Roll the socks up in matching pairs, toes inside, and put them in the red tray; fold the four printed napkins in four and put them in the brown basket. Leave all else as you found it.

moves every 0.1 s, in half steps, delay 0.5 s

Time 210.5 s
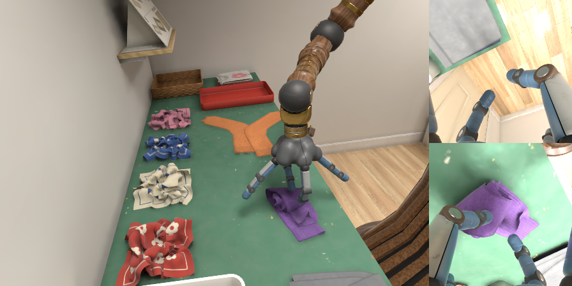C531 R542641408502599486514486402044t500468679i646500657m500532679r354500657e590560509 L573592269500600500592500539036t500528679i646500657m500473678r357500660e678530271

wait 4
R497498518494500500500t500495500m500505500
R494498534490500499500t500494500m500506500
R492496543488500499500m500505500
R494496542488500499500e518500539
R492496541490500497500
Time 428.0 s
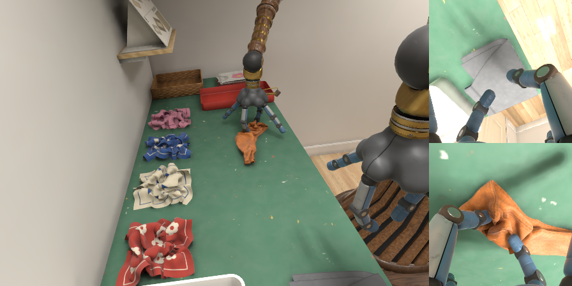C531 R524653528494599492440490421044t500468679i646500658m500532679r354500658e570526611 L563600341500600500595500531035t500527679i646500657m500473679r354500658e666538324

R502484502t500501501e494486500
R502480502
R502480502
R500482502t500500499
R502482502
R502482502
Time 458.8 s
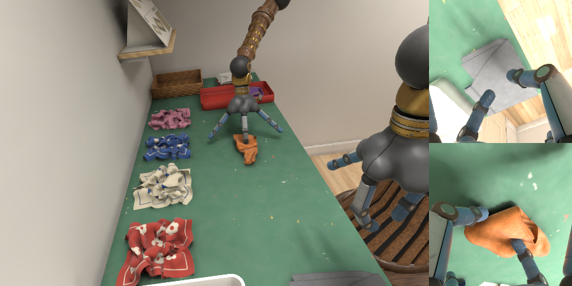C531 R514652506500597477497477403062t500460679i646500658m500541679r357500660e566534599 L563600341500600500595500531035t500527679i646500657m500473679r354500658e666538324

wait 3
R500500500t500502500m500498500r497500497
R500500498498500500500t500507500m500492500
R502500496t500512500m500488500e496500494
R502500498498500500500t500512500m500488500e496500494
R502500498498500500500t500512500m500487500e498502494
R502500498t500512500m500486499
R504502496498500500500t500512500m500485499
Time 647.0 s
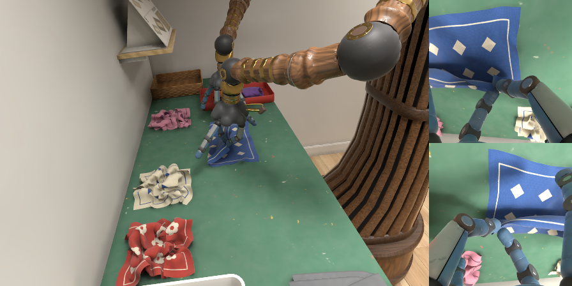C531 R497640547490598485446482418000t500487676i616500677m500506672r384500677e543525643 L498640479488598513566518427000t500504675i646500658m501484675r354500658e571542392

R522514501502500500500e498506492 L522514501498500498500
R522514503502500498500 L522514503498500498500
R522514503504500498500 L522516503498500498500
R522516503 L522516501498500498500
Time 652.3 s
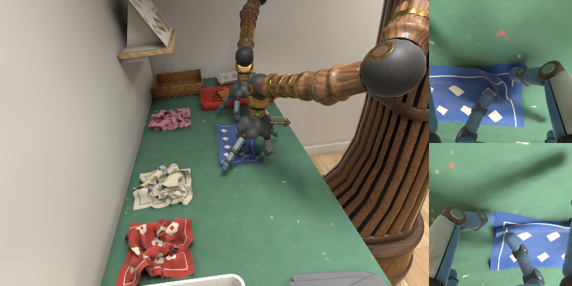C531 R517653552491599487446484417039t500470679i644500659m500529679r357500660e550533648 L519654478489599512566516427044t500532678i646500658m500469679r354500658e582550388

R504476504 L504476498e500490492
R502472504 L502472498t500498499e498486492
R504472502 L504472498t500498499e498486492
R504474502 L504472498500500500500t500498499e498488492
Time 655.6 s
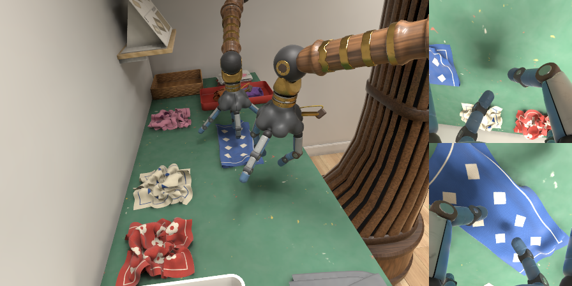C531 R506646510500600501508501400065t500458679i646500658m500542679r354500658e526524598 L528620423487598512575518436041t500530679i646500658m500470679r354500658e618517357

R502508502
R502504502
R500504502
R500504502
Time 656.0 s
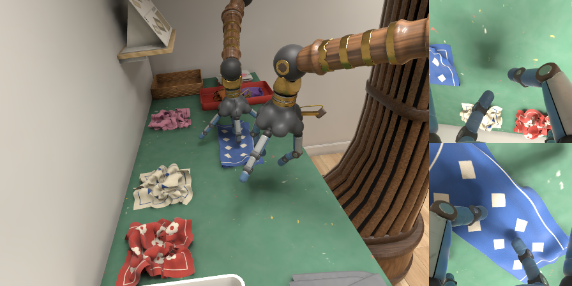C531 R506652509501600500508500400065t500458679i646500658m500542679r354500658e527528596 L528620423487598511575517436041t500530679i646500658m500470679r354500658e617517357

R502504502
hold
hold
hold
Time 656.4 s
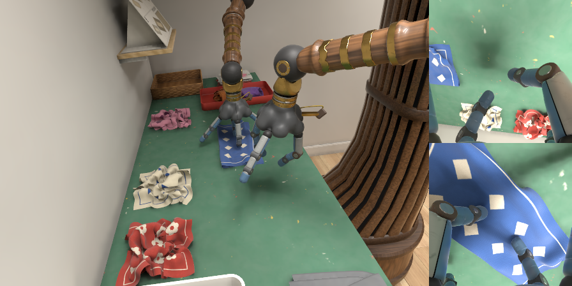C531 R506654509501600500508500400065t500458679i646500658m500542679r354500658e527529595 L528620423487598511575517436041t500530679i646500658m500470679r354500658e617517357

hold
L500498504
Rm500500501
hold
Rt500501500
hold
Rt500508502m500495501
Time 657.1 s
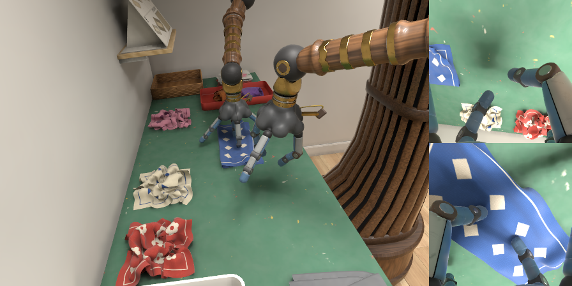C531 R506655509500600500508500400065t500457679i646500658m500542678r354500658e527530595 L528620423487598511575517436041t500530679i646500658m500470679r354500658e617517357

Rt500507502
Rt500507502
Rt500507502m500495501 L502498502
Rt500507501m500495500
Rt500507501m500495501
Rt500507501m500495501
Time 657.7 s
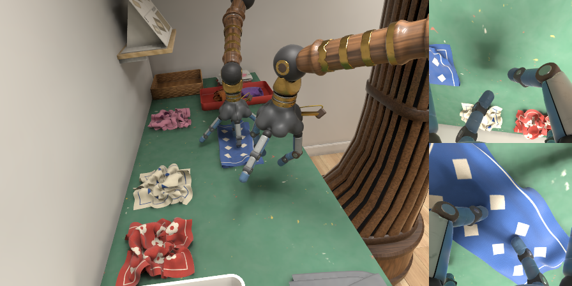C531 R506654509500600500508500400059t500461681i646500658m500539680r354500658e527529596 L528620423487598511575517436041t500530679i646500658m500470679r354500658e617517357

Rt500507501m500495501
Rt500508500m500495500
R504512496t500509500m500495500
Rt500510499m500495500
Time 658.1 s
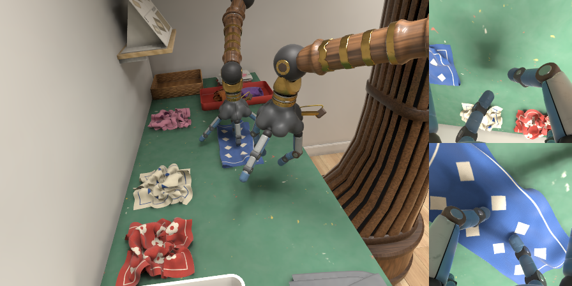C531 R506654510500600502508502400051t500463684i646500658m500534680r354500658e527529595 L528620423487598511575517436041t500530679i646500658m500470679r354500658e617517357

Rt500513498m500495500
Rt500519494m500495500
Rt500524491m500495500
Rt500524490m500495500
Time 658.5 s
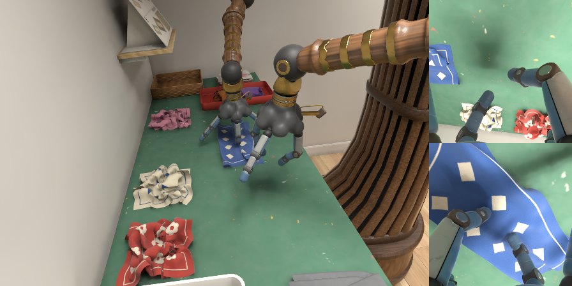C531 R506653510500600503508503400044t500465687i646500658m500529682r354500658e527528594 L528620423487598511575517436041t500530679i646500658m500470679r354500658e617517357

Rt500522489m500495500
Rt500510495m500495499
Rt500502500m500495499
Rt500497503m500495499
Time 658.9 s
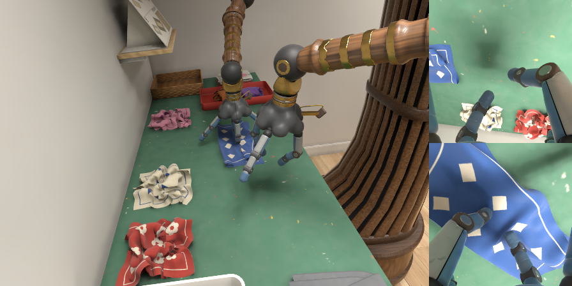C531 R506654510500600504508504400029t500474685i646500658m500523682r354500658e527528594 L528620423487598511575517436041t500530679i646500658m500470679r354500658e617517357

Rm500494499
Rt500498501
hold
hold
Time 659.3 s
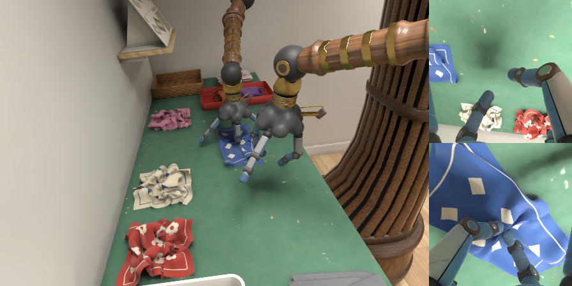C531 R506654508500600500508500400003t500493677i646500658m500516680r354500658e527529595 L528620423487598511575518436041t500530679i646500658m500470679r354500658e617517356

hold
hold
Rt500498500
Rt500493500
hold
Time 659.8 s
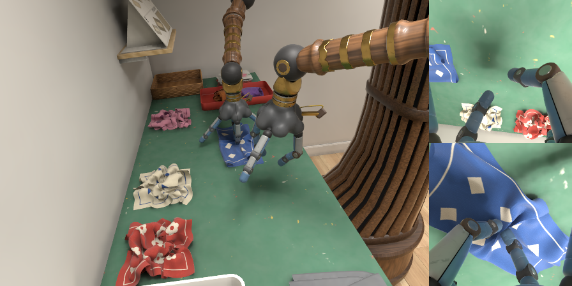C531 R506654508500600499508499400003t500490679i646500658m500513681r354500658e527529595 L528620423487598511575517436041t500530679i646500658m500470679r354500658e617517357

Rt500493500
Rt500492500
Rt500492500
Rt500492500
Rt500492499
Rt500492499
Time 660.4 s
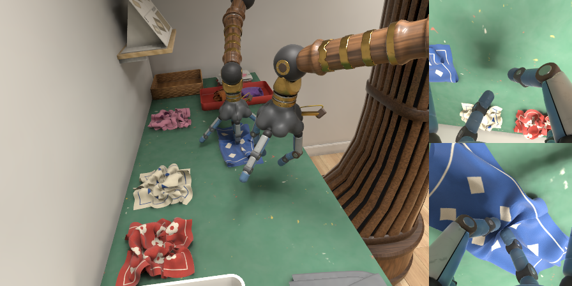C531 R506654508500600499508499400009t500484679i646500658m499513680r354500658e527529595 L528620423487598511575517436041t500530679i646500658m500470679r354500658e617517357

Rt500492499
Rt500490500
Rt500488501
Rt500488501
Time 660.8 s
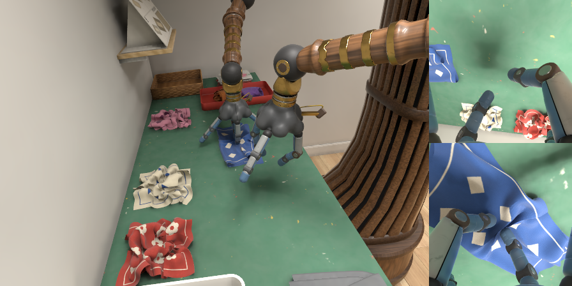C531 R506654508500600499508499400019t500474678i646500658m499513680r354500658e527529596 L528620423487598511575517436041t500530679i646500658m500470679r354500658e617517357

Rt500492501
R502502504
R502500502
hold
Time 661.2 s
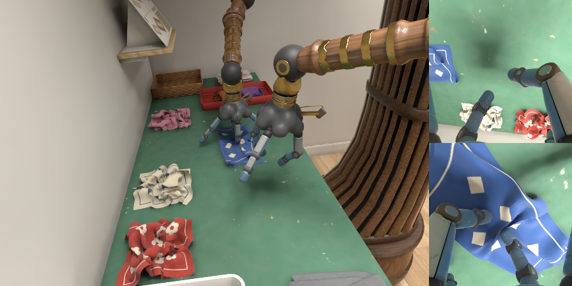C531 R506654508500600499508499400031t500463677i646500658m499513680r354500658e527529596 L528620423487598511575517436041t500530679i646500658m500470679r354500658e617517357

hold
hold
hold
Rt500506503
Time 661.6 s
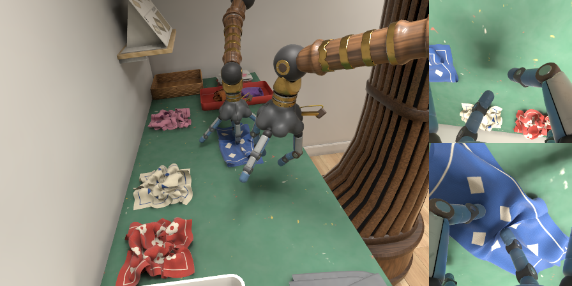C531 R506655508501600500508500400039t500453679i646500658m500512680r354500658e527530595 L528620423487598511575517436041t500530679i646500658m500470679r354500658e617517357

Rt500509501
R502498502t500509501
Rt500509501
Rt500509500
Rt500509500
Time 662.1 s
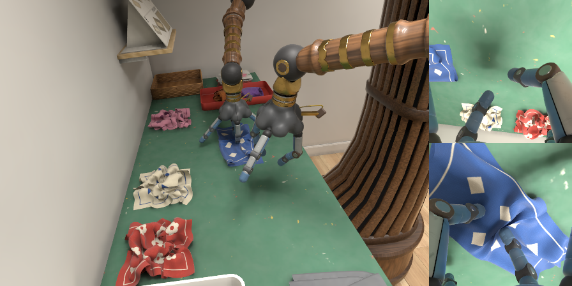C531 R506655508501600500508500400038t500453679i646500658m500510679r354500658e527530595 L528620423487598511575517436041t500530679i646500658m500470679r354500658e617517357

Rt500509500
Rt500509500
Rt500510499
Rt500510499
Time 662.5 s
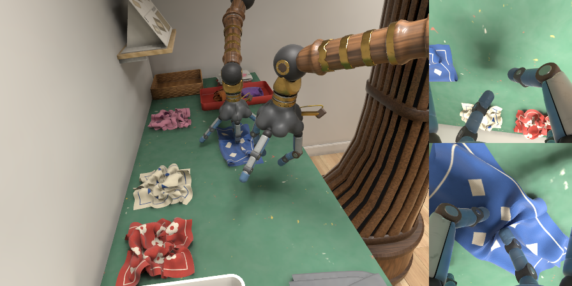C531 R506654509500600501508501400028t500463682i646500658m500510679r354500658e527529595 L528620423487598511575517436041t500530679i646500658m500470679r354500658e617517357

Rt500511498
Rt500508498
Rt500508498
Rt500506498
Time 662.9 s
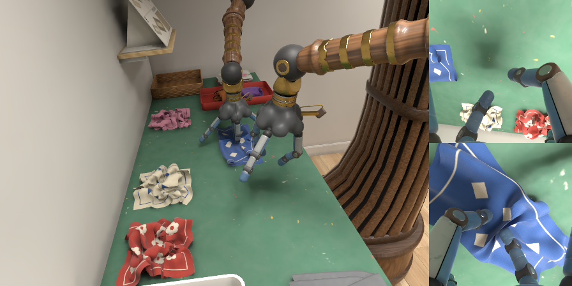C531 R506654509500600501508501400022t500469683i646500658m500510679r354500658e527529595 L528620423487598511575517436041t500530679i646500658m500470679r354500658e617517357

Rt500505499
Rt500506498
Rt500507498
Rt500507498
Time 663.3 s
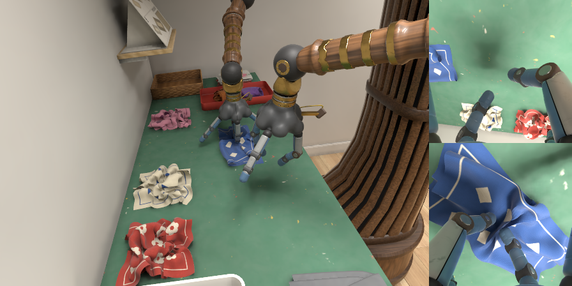C531 R506654509500600501508501400013t500478682i646500658m500510679r354500658e527529594 L528620423487598511575517436041t500530679i646500658m500470679r354500658e617517357

Rt500507498
hold
Rt500504498
Rt500505498
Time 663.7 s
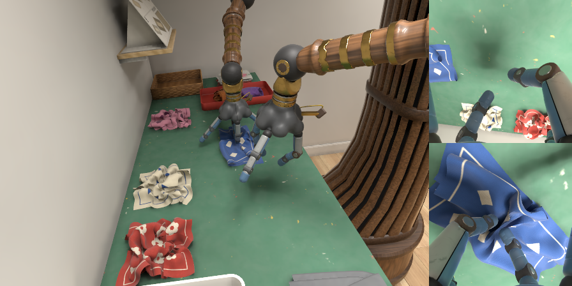C531 R506654508500600501508501400009t500482682i646500658m500510679r354500658e527529595 L528620423487598511575517436041t500530679i646500658m500470679r354500658e617517357

hold
hold
hold
R502500502
